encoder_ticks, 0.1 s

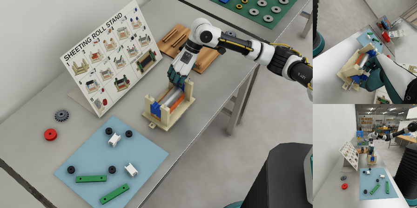R joints 20 56 91 86 -85 -63, 460 -446 115, 11 -7 -99, 42 91 -1, 32, tips 15 23 124, 21 70 126, 4 71 125, -12 71 122, -28 73 109. Torso joints 344. Base. Camera 435 455 1233, 8 -57 -82, -99 -14 0
2272,2689,3085,3024,1078,1329,32,15,23,124,21,70,126,4,71,125,-12,71,122,-28,73,109,344,0,0,2048

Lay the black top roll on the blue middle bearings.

2301,2725,3111,3059,1053,1369,32,15,23,124,21,70,126,4,71,125,-12,71,122,-28,73,109,344,0,0,2048
